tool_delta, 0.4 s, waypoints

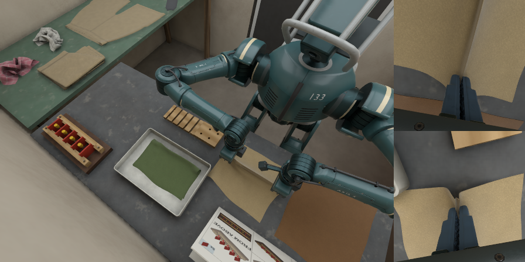R 105 724 290, 1 100 0, 57 -1 82, 3. L 263 723 172, -1 100 0, 57 0 82, 2. Base. Camera 1576, -3 87 49, 100 4 0

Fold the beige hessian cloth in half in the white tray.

R500500463500500500497 L500500463500500501503 B500500500
